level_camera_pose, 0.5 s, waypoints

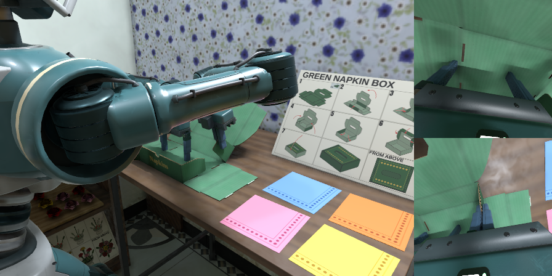R 40 350 835, 20 97 15, 68 -3 -73, 2. L -110 407 908, 0 100 0, 70 0 -71, 110. Base. Camera 421, 0 37 93, 100 1 0
R510588459520597515568497427002 L472602477500600500570500429110 B500500500

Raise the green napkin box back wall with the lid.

R500598454518598510551499414000 L472606478498600503572503430110
